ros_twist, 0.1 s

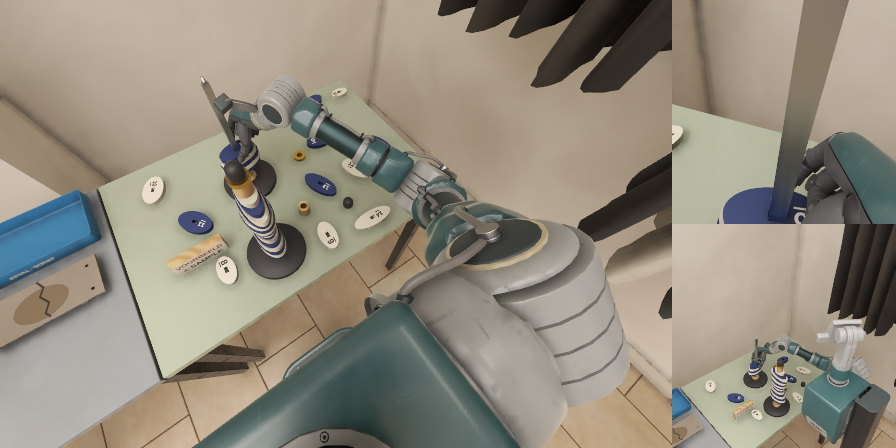R 635 -103 135, 4 48 -88, 100 -7 1, 32, tips 15 14 124, 15 76 126, 7 45 63, -10 43 56, -22 42 51. Base. Head -34 63. Camera 105 -39 654, 37 -25 -89, -57 -82 0

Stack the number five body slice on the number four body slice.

twist: {linear: {x: -0.002, y: -0.003, z: -0.004}, angular: {x: 0.00, y: 0.00, z: 0.00}}
gripper: {position: 0.033}
thumb: {thumb_x: 0.000, thumb_y: -0.013, thumb_z: -0.001}
index: {index_x: 0.003, index_y: 0.013, index_z: -0.001}
middle: {middle_x: 0.000, middle_y: 0.000, middle_z: 0.000}
ring: {ring_x: 0.000, ring_y: 0.000, ring_z: 0.000}
little: {little_x: 0.000, little_y: 0.000, little_z: 0.000}
cmd_vel: {linear: {x: 0.000, y: 0.000}, angular: {z: 0.00}}
head: {pan: 0.00, tilt: 0.00}
